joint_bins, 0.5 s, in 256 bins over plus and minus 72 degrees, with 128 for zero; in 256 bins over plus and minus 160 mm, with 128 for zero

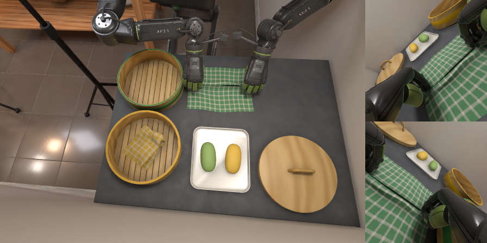R joints 79 -1 -94 105 40 -93 96, 393 134 19, 3 1 -100, 98 19 3, 0, tips 16 43 121, 20 57 125, 4 59 124, -12 56 122, -28 57 109. L joints 45 93 -64 138 43 -51 61, 364 325 18, 3 -2 -100, -100 3 -3, 0, tips 17 -43 121, 21 -57 125, 4 -58 124, -13 -55 121, -28 -57 110. Torso joints 382. Base. Camera 803 195 742, -31 -11 -94, -22 98 -4

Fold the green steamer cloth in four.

130 128 131 129 130 126 127 0 128 129 128 128 127 128 128 128 128 128 128 128 128 127 128 130 129 131 129 134 125 125 1 128 125 128 128 131 127 128 130 127 128 128 128 128 130 128 128 128 128 128
